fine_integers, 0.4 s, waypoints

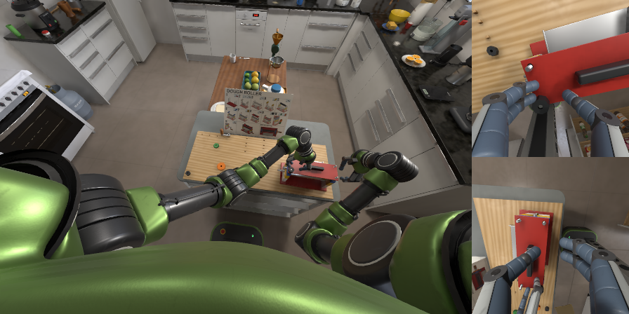R 430 -440 1163, 0 0 -100, -99 -14 0, 29, tips 0 -24 145, 12 23 146, -12 23 146. L 475 -257 1081, 0 0 -100, -38 -93 0, 37, tips 0 27 145, 12 -26 146, -12 -29 147. Base. Head 8 62. Camera 99 6 1825, 46 6 -88, 13 -99 0
42968,-43974,116300,23733,-20574,0,2922,0,-2360,14502,1151,2265,14630,-1152,2279,14624,47530,-25700,108136,30811,-6042,26,3747,0,2710,14524,1152,-2564,14633,-1152,-2931,14712,0,0,0,1333,10807

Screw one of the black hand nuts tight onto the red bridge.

42852,-43917,116359,23733,-20575,5,2894,0,-2369,14498,1151,2277,14624,-1151,2268,14657,45834,-23574,108065,31418,-610,-16,3486,0,2726,14524,1152,-2553,14666,-1151,-2331,14612,-1,0,0,1334,10807
